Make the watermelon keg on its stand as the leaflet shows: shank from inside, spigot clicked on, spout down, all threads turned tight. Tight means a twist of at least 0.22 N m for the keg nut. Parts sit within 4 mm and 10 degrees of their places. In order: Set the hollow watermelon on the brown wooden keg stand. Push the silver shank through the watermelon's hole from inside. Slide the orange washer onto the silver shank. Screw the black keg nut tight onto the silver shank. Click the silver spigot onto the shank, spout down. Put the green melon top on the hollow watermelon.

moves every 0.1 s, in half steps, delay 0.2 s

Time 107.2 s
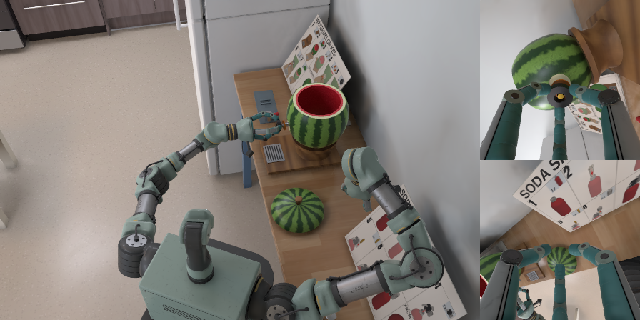C549 R582793463522594526425533443033t500475646i521512646m479512646e601766392 L525828570599500517500600497035t500525646i522488646m478487646e416836512

hold
hold
L500496498
hold
L502496498500498498500
L502496498498498498500
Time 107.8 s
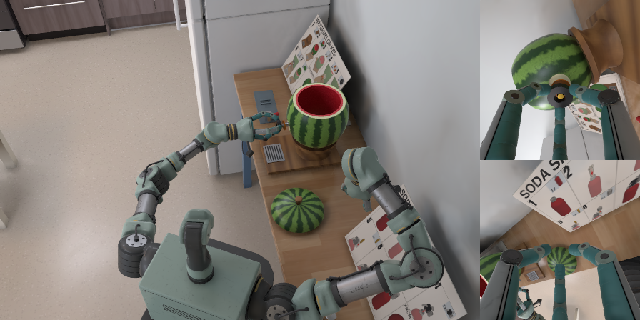C549 R582793463522594526425533443033t500475646i521512646m479512646e601766392 L526828570599500517500600497035t500525646i521488646m478487646e416836512

L502496498484498495500
L502496500465500492500
L502496500439500488500
L502496500419500486500
L502494498405500483500
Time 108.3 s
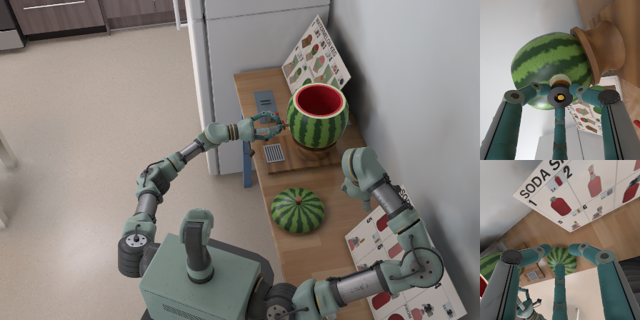C549 R582793463522594526425533443033t500475646i521512646m479512646e601766392 L526828571598499518503599485035t500525646i521488646m478487646e417836512

L502496498401500483500
L502496500401500483500
L502496500403500483500
L502498500417500484500
L502496500437500486500
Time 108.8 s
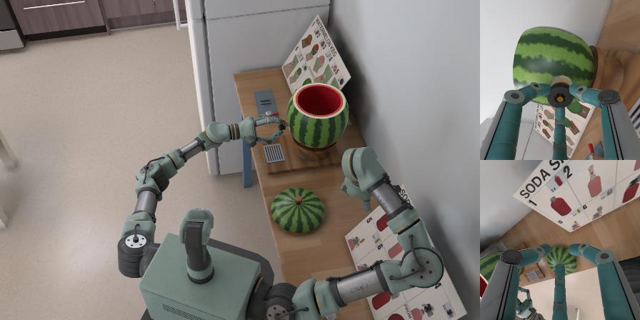C549 R582793463522594526425533443033t500475646i521512646m479512646e601766392 L528828571598500518514564425035t500525646i521488646m478487646e416831514

L502498498463500492500
L502498498e508488503
L502496498
L500496498498500500500
hold
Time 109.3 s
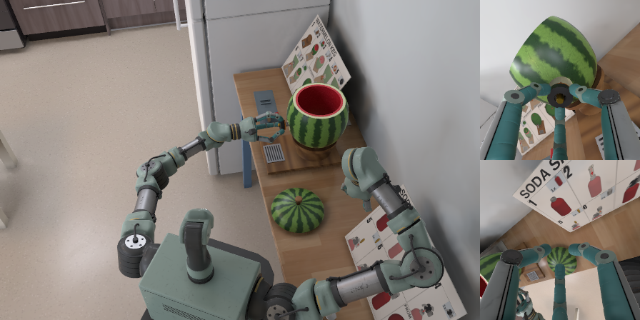C549 R582793463522594526425533443033t500475646i521512646m479512646e601766392 L529828571598500518517532407035t500525646i521488646m478487646e417829514

L498498498500500500500
hold
hold
L504498498
L512498499t501489496i487509494m511507496
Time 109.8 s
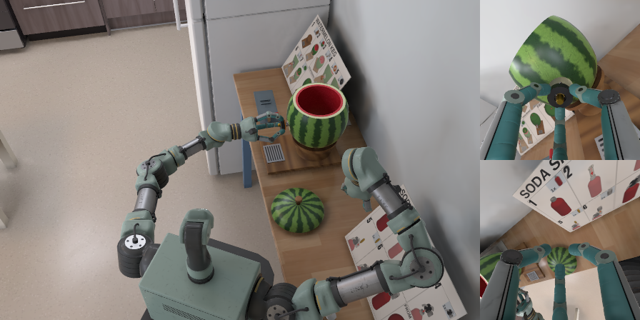C549 R582793463522594526425533443033t500475646i521512646m479512646e601766392 L529828571598500518517532407035t500525646i521488646m478487646e417828514

L516498501
L518498501504500500500
L512498499524500504500
L504498498551500509500
L498496498589500516500
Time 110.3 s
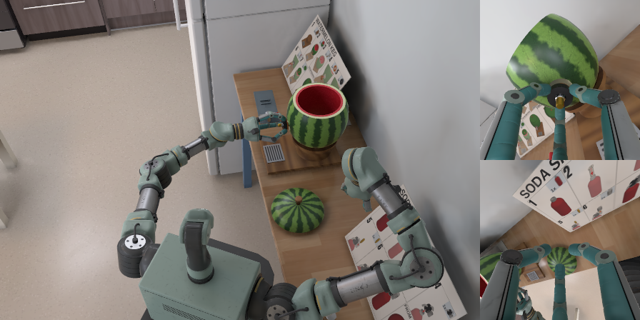C549 R582793463522594526425533443033t500475646i521512646m479512646e601766392 L531828572598500518517532407035t500525646i521488646m477487647e420828514

L498498498618500522500
L498498498636500525500
L498498498644500526500
L498498498646500526500
L498496498646500526500
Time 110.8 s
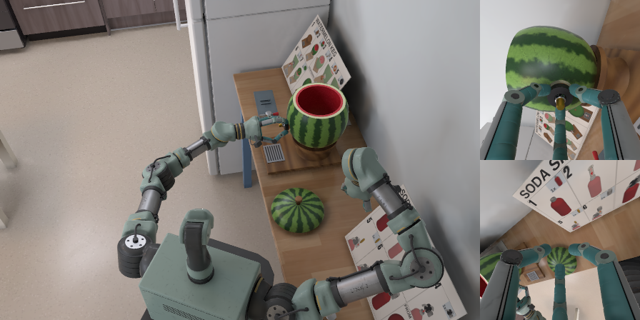C549 R582793463522594526425533443033t500475646i521512646m479512646e601766392 L532828571599500517508589455035t500525646i521488646m477487647e422832513

L498496498646500526500
L498496498646500526500
L498498498646500524500
L498498498646500524500i488510494m512505495
L498496498646500526500
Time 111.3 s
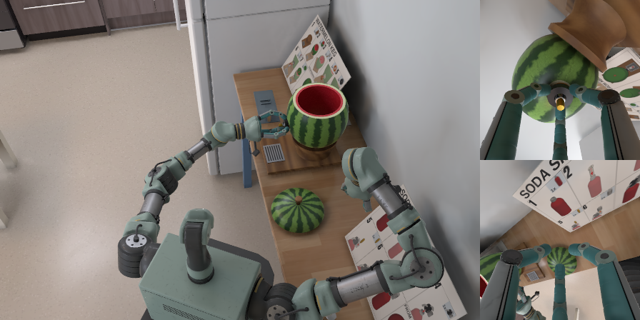C549 R582793463522594526425533443033t500475646i521512646m479512646e601766392 L532828571599500517490580559035t500525646i521488646m477487647e424837512

L498496498646498526500
L498496498646500526500
L498496498646500526500
L498496498646500526500
L498496498646500526500
